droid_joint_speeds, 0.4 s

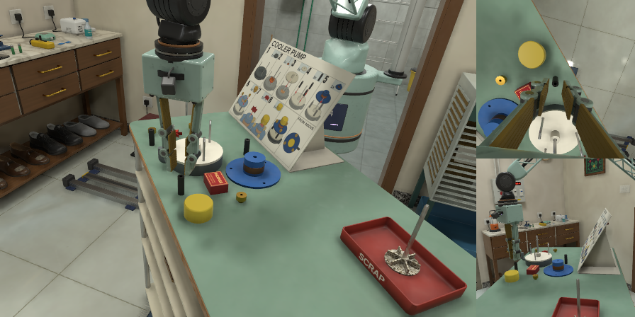R joints 16 51 78 0 52 -22, 914 -259 91, -1 0 -100, 10 -99 0, 30. Torso joints 158. Camera 1507 66 499, -82 -26 -50, -35 93 8

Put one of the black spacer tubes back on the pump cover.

[0.00, 0.01, 0.00, 0.00, -0.01, 0.00, 0.83, 0.000]
